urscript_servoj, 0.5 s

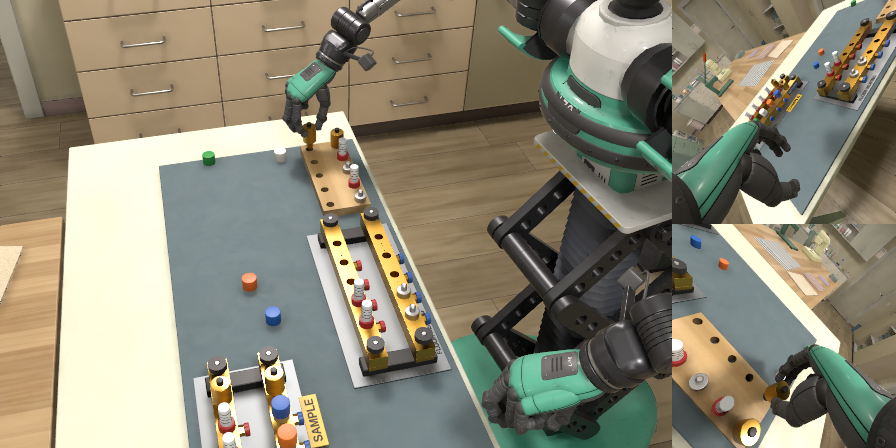R joints 92 99 -105 118 70 -38 18, 427 -408 84, 0 0 -100, 99 14 0, 21, tips 15 27 124, 24 62 125, 7 63 125, -10 40 63, -21 39 57. L joints 100 102 -96 112 105 -54 -28, 417 418 170, 0 -1 -100, -85 53 0, 42, tips 15 -18 124, 24 -75 126, 6 -75 125, -9 -40 66, -21 -39 60. Torso joints 262. Base. Camera 821 857 945, -26 -72 -65, -94 34 0
servoj([1.6143, 1.7345, -1.8290, 2.0575, 1.2216, -0.6598, 0.3219]) # right
rq_move(199) # right
set_thumb([0.015, 0.027, 0.124]) # right
set_index([0.024, 0.062, 0.125]) # right
set_middle([0.007, 0.063, 0.125]) # right
set_ring([-0.010, 0.040, 0.063]) # right
set_little([-0.021, 0.039, 0.057]) # right
servoj([1.7477, 1.7818, -1.6823, 1.9472, 1.8321, -0.9483, -0.4825]) # left
rq_move(144) # left
set_thumb([0.015, -0.018, 0.124]) # left
set_index([0.024, -0.075, 0.126]) # left
set_middle([0.006, -0.075, 0.125]) # left
set_ring([-0.009, -0.040, 0.066]) # left
set_little([-0.021, -0.039, 0.060]) # left
set_torso([0.262])
set_base([0.000, 0.000, 0.0000])

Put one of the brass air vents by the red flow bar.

servoj([1.6214, 1.5754, -1.7396, 2.2075, 1.0370, -0.8511, 0.6830]) # right
rq_move(240) # right
set_thumb([0.016, 0.041, 0.121]) # right
set_index([0.023, 0.055, 0.123]) # right
set_middle([0.006, 0.055, 0.123]) # right
set_ring([-0.010, 0.040, 0.058]) # right
set_little([-0.021, 0.039, 0.053]) # right
rq_move(145) # left
set_index([0.023, -0.074, 0.126]) # left
set_base([0.000, 0.000, 0.0004])
